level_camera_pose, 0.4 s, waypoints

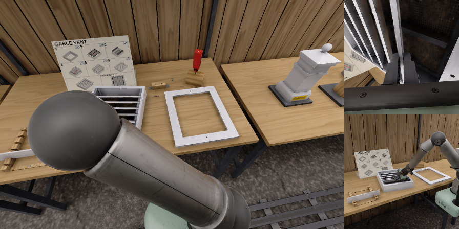R -319 610 442, -38 71 59, -1 64 -77, 6. Base. Camera 695, 0 78 62, 100 0 0
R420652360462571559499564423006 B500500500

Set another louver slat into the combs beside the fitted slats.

R420657364462571559499564423000
